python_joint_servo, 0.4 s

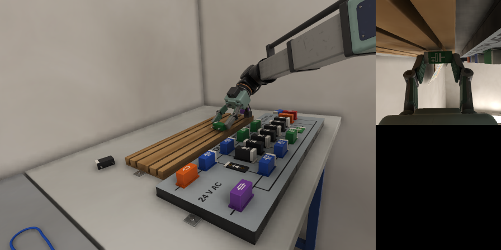R joints 38 75 137 137 47 -103 61, 637 -257 43, 14 80 -58, -98 17 0, 45. Torso joints 702. Base. Camera 279 336 256, 63 -72 -30, -77 -63 -9
arm.servo_j([0.670, 1.307, 0.137, 0.137, 0.828, -1.799, 1.060])
arm.gripper.move(0.045)
torso.move(0.702)
base.move(0.000, 0.000, 0.000)

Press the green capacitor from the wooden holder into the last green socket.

arm.servo_j([0.672, 1.424, 0.114, 0.114, 0.588, -1.830, 1.376])
arm.gripper.move(0.030)
